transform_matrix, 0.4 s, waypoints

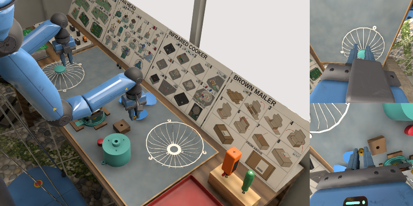R 500 -215 92, 1 0 -100, -98 17 -1, 17. L 420 228 149, 0 0 -100, -99 14 0, 24. Base. Camera -72 -1022 1131, 46 55 -70, 78 -62 3
right matrix: -0.175 -0.985 0.008 0.500 -0.985 0.175 0.000 -0.215 -0.001 -0.007 -1.000 0.092; gripper: 0.017
left matrix: -0.137 -0.991 0.002 0.420 -0.991 0.137 -0.003 0.228 0.002 -0.002 -1.000 0.149; gripper: 0.024
base: 0.000 0.000 0.000

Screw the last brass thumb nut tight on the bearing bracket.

right matrix: 0.457 -0.890 0.005 0.451 -0.890 -0.457 0.003 -0.152 0.000 -0.005 -1.000 0.144; gripper: 0.000
left matrix: -0.137 -0.991 0.002 0.420 -0.991 0.137 -0.003 0.228 0.002 -0.003 -1.000 0.149
